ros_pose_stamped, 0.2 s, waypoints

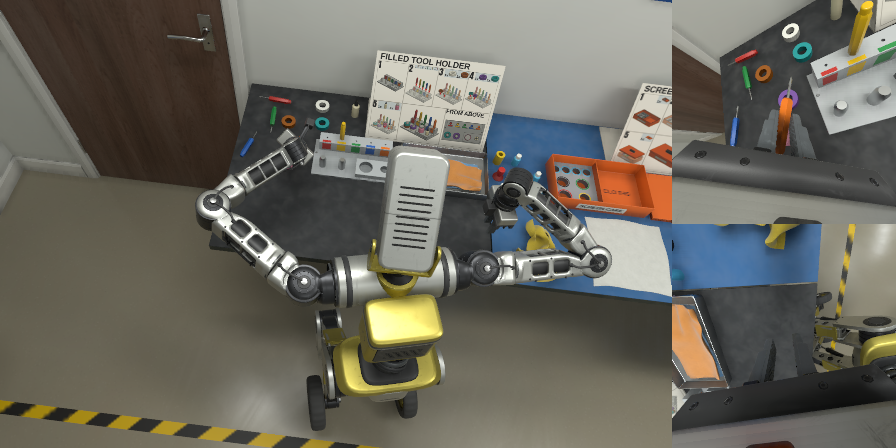R 208 -325 182, 0 0 -100, -100 7 0, 25. L 590 189 126, 69 -9 -71, -57 -67 -47, 17. Base. Camera -417 274 1387, 48 -12 -87, -13 -99 6
right_pose: {position: {x: 0.2083, y: -0.3253, z: 0.1823}, orientation: {x: -0.683, y: 0.730, z: 0.001, w: 0.000}}
right_gripper: {position: 0.0245}
left_pose: {position: {x: 0.5905, y: 0.1887, z: 0.1256}, orientation: {x: -0.841, y: 0.388, z: -0.361, w: 0.113}}
left_gripper: {position: 0.0167}
base: {forward: 0.0000, left: 0.0000, turn_left: 0.000}

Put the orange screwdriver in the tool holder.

right_pose: {position: {x: 0.2082, y: -0.3253, z: 0.1822}, orientation: {x: -0.683, y: 0.731, z: 0.001, w: 0.000}}
left_pose: {position: {x: 0.5872, y: 0.1691, z: 0.1304}, orientation: {x: -0.806, y: 0.450, z: -0.359, w: 0.139}}
left_gripper: {position: 0.0000}
